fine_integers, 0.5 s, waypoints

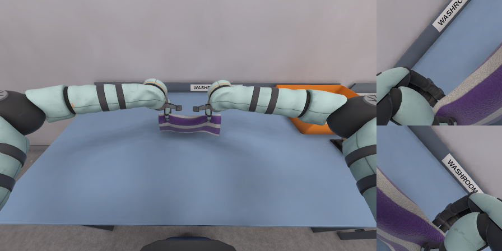R 615 -91 906, 0 0 -100, 100 -2 0, 21, tips 13 22 105, 17 56 106, 4 55 106. L 621 92 907, 0 0 -100, -100 2 0, 18, tips 12 -22 105, 18 -53 106, 3 -53 105. Base. Head 0 34. Camera 192 0 1296, 69 0 -72, 0 -100 0
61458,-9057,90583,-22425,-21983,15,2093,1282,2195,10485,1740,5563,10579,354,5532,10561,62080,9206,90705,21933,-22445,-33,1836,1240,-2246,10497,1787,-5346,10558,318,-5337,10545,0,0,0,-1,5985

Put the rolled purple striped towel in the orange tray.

65736,-9156,99628,-22762,-22656,-1194,1789,1263,2467,10426,1740,5481,10563,354,5413,10468,65700,9098,99719,22646,-22766,1181,317,1236,-2613,10425,1788,-5136,10520,326,-5230,10512,23,0,0,-1,5966
